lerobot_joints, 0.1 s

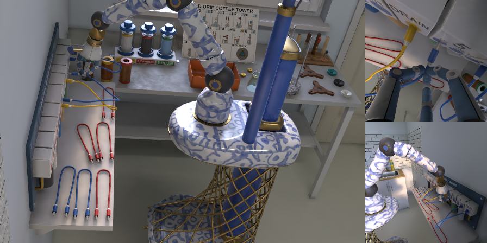R joints 28 32 8 94 2 43 70, 573 -187 187, 23 1 -97, -5 -100 -2, 2, tips 0 -11 144, 6 6 143, -5 5 143. Torso joints 562. Base. Camera 508 1518 1253, -17 -79 -59, -98 11 14
{"j1.pos": 28.2, "j2.pos": 32.0, "j3.pos": 7.9, "j4.pos": 93.7, "j5.pos": 1.6, "j6.pos": 42.6, "j7.pos": 70.1, "grip.pos": 2, "thumb_x.pos": 0.0, "thumb_y.pos": -11.4, "thumb_z.pos": 144.2, "index_x.pos": 5.6, "index_y.pos": 6.0, "index_z.pos": 142.8, "middle_x.pos": -5.5, "middle_y.pos": 5.2, "middle_z.pos": 142.7, "t1.pos": 562.0, "forward.pos": 0.0, "left.pos": 0.0, "turn_left.pos": 0.0}

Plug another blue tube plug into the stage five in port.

{"j1.pos": 28.5, "j2.pos": 31.8, "j3.pos": 7.9, "j4.pos": 94.1, "j5.pos": 1.7, "j6.pos": 42.4, "j7.pos": 69.7, "grip.pos": 0, "thumb_x.pos": 0.0, "thumb_y.pos": 3.1, "thumb_z.pos": 136.1, "index_x.pos": -8.8, "index_y.pos": -5.3, "index_z.pos": 131.7, "middle_x.pos": 8.7, "middle_y.pos": -4.7, "middle_z.pos": 131.5, "t1.pos": 562.0, "forward.pos": 0.0, "left.pos": 0.0, "turn_left.pos": 0.0}
